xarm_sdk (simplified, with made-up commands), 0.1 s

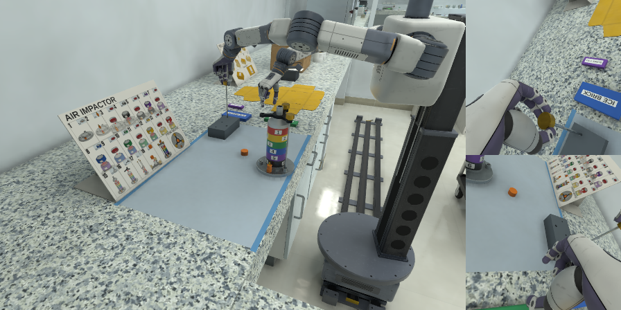R 540 -110 113, 0 0 -100, 66 75 0, 37, tips 15 11 125, 15 82 125, 6 44 74, -10 40 66, -21 39 60. L 728 -55 216, 0 0 -100, -71 71 0, 21, tips 16 -30 124, 24 -66 125, 6 -65 125, -10 -40 64, -21 -39 58. Base. Camera 390 1183 567, 21 -84 -49, -97 -24 0
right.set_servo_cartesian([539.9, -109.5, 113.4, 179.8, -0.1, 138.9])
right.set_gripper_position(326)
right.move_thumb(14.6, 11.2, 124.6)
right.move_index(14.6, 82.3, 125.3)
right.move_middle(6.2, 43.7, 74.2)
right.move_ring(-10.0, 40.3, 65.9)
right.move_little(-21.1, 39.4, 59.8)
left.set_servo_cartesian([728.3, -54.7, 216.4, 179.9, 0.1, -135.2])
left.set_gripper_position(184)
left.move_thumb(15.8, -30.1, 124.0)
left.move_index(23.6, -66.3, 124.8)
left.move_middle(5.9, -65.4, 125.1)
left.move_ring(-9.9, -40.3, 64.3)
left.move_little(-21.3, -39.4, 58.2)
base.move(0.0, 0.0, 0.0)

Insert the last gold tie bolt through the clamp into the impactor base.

right.set_servo_cartesian([539.7, -109.4, 113.6, 179.8, -0.1, 138.9])
right.set_gripper_position(325)
right.move_thumb(14.6, 11.3, 124.6)
right.move_index(14.7, 82.3, 125.3)
right.move_middle(6.2, 43.7, 74.3)
right.move_ring(-10.0, 40.2, 65.4)
right.move_little(-21.7, 39.5, 59.4)
left.set_servo_cartesian([728.3, -54.7, 222.5, 179.9, 0.1, -135.2])
left.set_gripper_position(42)
left.move_thumb(17.8, -55.0, 114.0)
left.move_index(21.6, -53.3, 120.8)
left.move_middle(5.5, -52.4, 119.1)
left.move_ring(-9.9, -40.3, 61.5)
left.move_little(-20.2, -39.4, 55.9)
base.move(0.0, 0.1, 0.0)
